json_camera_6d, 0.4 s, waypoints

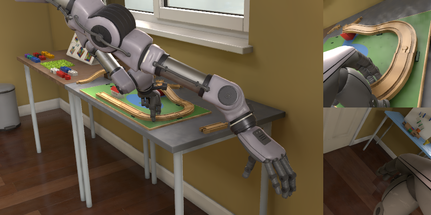R 255 177 1006, 4 94 33, 75 19 -63, 96, tips 15 -12 123, 26 105 124, 5 106 125, -16 106 122, -40 102 103. L -25 33 1628, 6 94 33, -20 34 -92, 37, tips 15 -21 124, 23 -73 126, 5 -73 125, -12 -43 56, -28 -40 51. Base. Camera 1332, -4 -94 -33
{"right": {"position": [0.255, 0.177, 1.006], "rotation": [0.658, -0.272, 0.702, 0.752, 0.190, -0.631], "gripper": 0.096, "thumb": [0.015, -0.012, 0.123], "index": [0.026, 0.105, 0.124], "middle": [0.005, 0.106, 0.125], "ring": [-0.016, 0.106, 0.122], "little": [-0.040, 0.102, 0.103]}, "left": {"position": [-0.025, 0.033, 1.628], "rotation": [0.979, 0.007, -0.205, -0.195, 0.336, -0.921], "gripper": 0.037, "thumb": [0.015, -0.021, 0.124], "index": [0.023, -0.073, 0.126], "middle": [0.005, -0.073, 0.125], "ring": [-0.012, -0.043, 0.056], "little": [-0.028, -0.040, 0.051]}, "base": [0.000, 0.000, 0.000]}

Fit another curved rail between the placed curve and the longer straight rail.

{"right": {"position": [0.255, 0.177, 1.005], "rotation": [0.658, -0.272, 0.702, 0.752, 0.190, -0.631], "gripper": 0.096, "thumb": [0.015, -0.012, 0.123], "index": [0.026, 0.105, 0.124], "middle": [0.005, 0.106, 0.125], "ring": [-0.016, 0.106, 0.122], "little": [-0.040, 0.102, 0.103]}, "left": {"position": [-0.025, 0.035, 1.629], "rotation": [0.978, 0.008, -0.209, -0.199, 0.339, -0.920], "gripper": 0.044, "thumb": [0.015, -0.016, 0.124], "index": [0.023, -0.077, 0.126], "middle": [0.005, -0.077, 0.125], "ring": [-0.012, -0.042, 0.056], "little": [-0.027, -0.040, 0.051]}, "base": [0.000, 0.000, 0.000]}
